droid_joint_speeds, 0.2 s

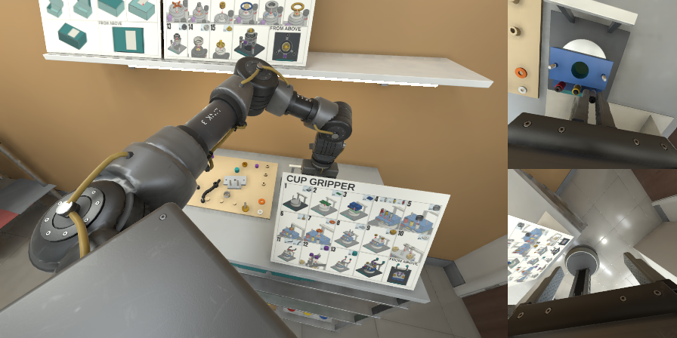R joints 134 30 -120 93 -84 36 145, 528 -289 376, 0 0 -100, 0 -100 0, 110. L joints 100 21 -118 83 -67 12 7, 586 208 104, 0 0 -100, 56 -83 0, 13. Torso joints 819. Base. Head 44 44. Camera 110 56 639, 52 49 -70, 69 -73 0

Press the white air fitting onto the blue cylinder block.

[0.00, 0.00, 0.00, 0.00, 0.00, 0.00, 0.00, 0.00, -0.04, -0.01, -0.01, -0.02, 0.02, -0.03, -0.01, 1.00, 0.000, 0.000, 0.000, 0.00, 0.00, 0.00]
